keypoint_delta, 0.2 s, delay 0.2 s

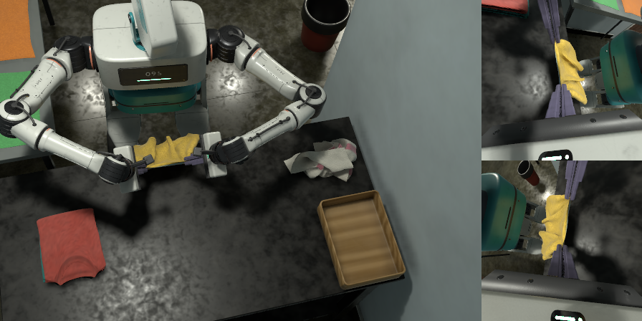R -171 1761 795, 21 88 43, 21 39 -90, 3. L -28 1762 826, -50 83 25, -20 -39 90, 2. Base. Camera 1882, 7 90 43, 100 -7 0

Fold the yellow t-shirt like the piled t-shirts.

R506526464506504490504500498 L509526465501506489500501496 B500500500
